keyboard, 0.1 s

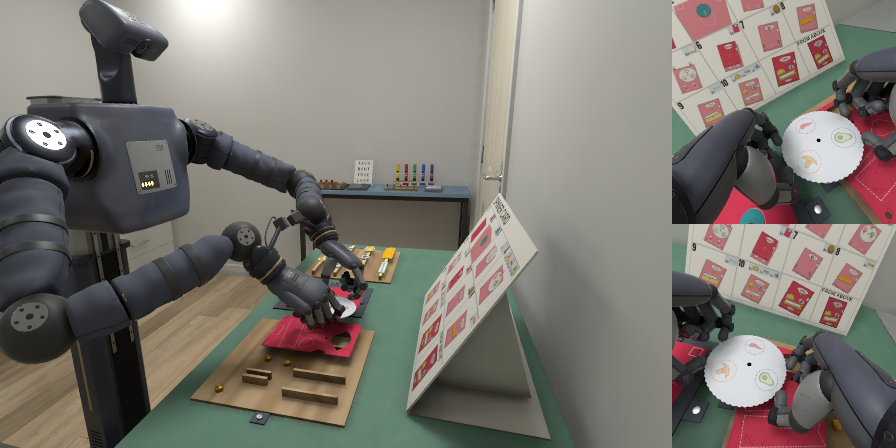R -38 375 704, 19 94 29, 90 -4 -43, 18, tips 17 24 106, 17 70 108, 7 44 75, -10 40 66, -21 39 60. L 5 374 794, -10 94 -32, -90 5 43, 18, tips 17 -24 106, 17 -70 108, 6 -43 74, -10 -40 66, -21 -39 60. Camera 412, 0 24 97, 100 2 0

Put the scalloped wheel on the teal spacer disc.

R> d2 f1 w24 x1 L> d2 w24 x1
